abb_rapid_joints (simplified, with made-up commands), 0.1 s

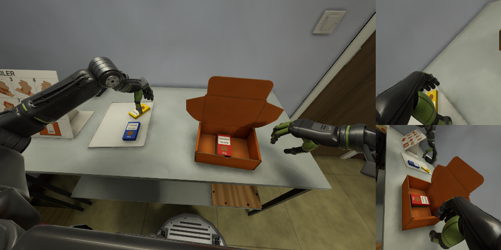R joints 49 97 -52 128 113 -37 -29, 372 -275 970, 15 18 -97, 63 74 23, 32, tips 15 23 124, 21 71 126, 4 70 125, -12 71 121, -27 73 109. L joints 72 55 -63 106 62 -74 37, 537 238 965, 0 -1 -100, -98 19 0, 76, tips 15 -1 124, 21 -93 125, 4 -92 125, -12 -93 122, -28 -95 107. Torso joints 382. Base. Head 6 49. Camera 99 7 1349, 66 7 -75, 10 -99 0
T_ROB_R: MoveAbsJ [48.6,97.0,-52.5,128.0,113.5,-37.1,-28.8], v10, fine, tool0;
T_ROB_R: g_MoveTo 32.0;
T_ROB_R: Set_thumb [15.2,23.4,124.1];
T_ROB_R: Set_index [21.4,70.6,125.5];
T_ROB_R: Set_middle [3.7,70.2,125.0];
T_ROB_R: Set_ring [-12.4,70.5,121.4];
T_ROB_R: Set_little [-27.2,72.5,109.4];
T_ROB_L: MoveAbsJ [72.3,55.4,-63.0,105.8,62.0,-73.7,36.8], v10, fine, tool0;
T_ROB_L: g_MoveTo 76.3;
T_ROB_L: Set_thumb [15.2,-1.2,124.2];
T_ROB_L: Set_index [21.1,-92.8,125.5];
T_ROB_L: Set_middle [3.7,-92.2,125.3];
T_ROB_L: Set_ring [-12.4,-93.0,121.5];
T_ROB_L: Set_little [-28.0,-94.6,107.1];
Set_torso [382.5];
Set_base [0.0,0.0,0.0];
Set_head [5.8,48.6];

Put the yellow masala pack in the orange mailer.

T_ROB_R: g_MoveTo 32.4;
T_ROB_R: Set_thumb [14.5,23.1,124.1];
T_ROB_R: Set_index [21.4,70.7,125.5];
T_ROB_R: Set_ring [-12.4,70.3,121.4];
T_ROB_L: MoveAbsJ [72.4,52.4,-63.9,102.6,53.6,-79.4,50.6], v150, fine, tool0;
T_ROB_L: g_MoveTo 76.5;
T_ROB_L: Set_thumb [14.5,-0.7,124.1];
T_ROB_L: Set_index [21.1,-93.1,125.2];
T_ROB_L: Set_middle [3.7,-92.8,124.9];
T_ROB_L: Set_ring [-12.4,-92.6,121.6];
T_ROB_L: Set_little [-27.9,-95.0,107.2];
Set_base [0.0,-0.1,0.0];
